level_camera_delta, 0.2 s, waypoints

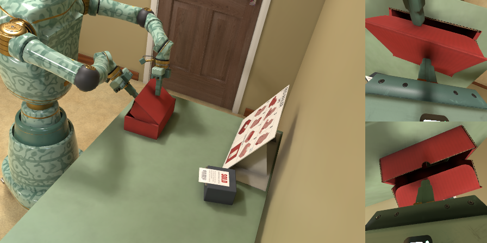R -66 949 1430, 74 66 -14, 30 -13 94, 0. L 28 928 1447, 1 96 -27, 29 26 92, 0. Base. Camera 1830, 9 59 80, 99 -15 0

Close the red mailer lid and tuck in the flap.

R502513499500500500500 L493512502500500501500 B500500500
